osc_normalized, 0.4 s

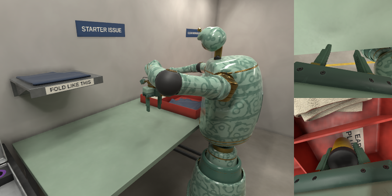R 435 -629 40, 2 -2 -100, 90 -44 3, 53. L 408 202 201, -1 0 -100, -69 -72 0, 60. Base. Camera 206 1043 554, 26 -91 -32, -96 -27 -1

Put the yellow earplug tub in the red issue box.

[0.003, -0.001, -0.026, 0.000, 0.000, 0.000, 0.12, 0.000, 0.000, 0.000, 0.000, 0.000, 0.000, -0.09, 0.000, 0.000, 0.000]
